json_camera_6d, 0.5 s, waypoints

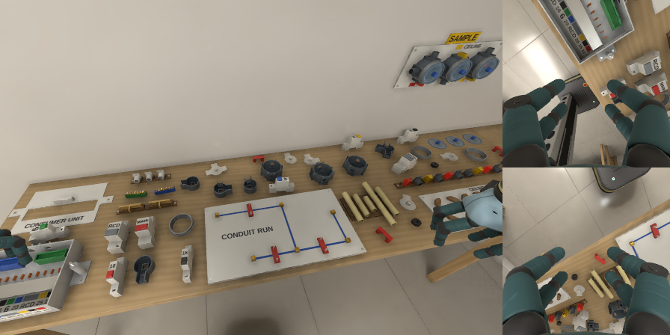R 419 144 436, 0 70 71, -93 -25 26, 52, tips 19 -34 131, 19 34 131, -19 34 131, -19 -34 131. L -460 191 388, 0 70 72, 37 -67 65, 52, tips 19 34 131, 19 -34 131, -19 -34 131, -19 34 131. Base. Head -4 46. Camera 1482, 0 -70 -71
{"right": {"position": [0.419, 0.144, 0.436], "rotation": [-0.360, 0.666, -0.653, -0.933, -0.254, 0.256], "gripper": 0.052, "thumb": [0.019, -0.034, 0.131], "index": [0.019, 0.034, 0.131], "middle": [-0.019, 0.034, 0.131], "ring": [-0.019, -0.034, 0.131]}, "left": {"position": [-0.460, 0.191, 0.388], "rotation": [-0.929, -0.267, 0.257, 0.370, -0.667, 0.647], "gripper": 0.052, "thumb": [0.019, 0.034, 0.131], "index": [0.019, -0.034, 0.131], "middle": [-0.019, -0.034, 0.131], "ring": [-0.019, 0.034, 0.131]}, "base": [0.000, 0.000, 0.000], "head": [-0.071, 0.796]}

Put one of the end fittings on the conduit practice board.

{"right": {"position": [0.421, 0.143, 0.437], "rotation": [-0.355, 0.666, -0.656, -0.935, -0.253, 0.249], "gripper": 0.052, "thumb": [0.019, -0.034, 0.131], "index": [0.019, 0.034, 0.131], "middle": [-0.019, 0.034, 0.132], "ring": [-0.019, -0.034, 0.131]}, "left": {"position": [-0.458, 0.190, 0.390], "rotation": [-0.929, -0.267, 0.257, 0.370, -0.666, 0.647], "gripper": 0.052, "thumb": [0.019, 0.034, 0.131], "index": [0.019, -0.034, 0.131], "middle": [-0.019, -0.034, 0.131], "ring": [-0.019, 0.034, 0.131]}, "base": [0.103, -0.101, 0.068], "head": [-0.071, 0.796]}
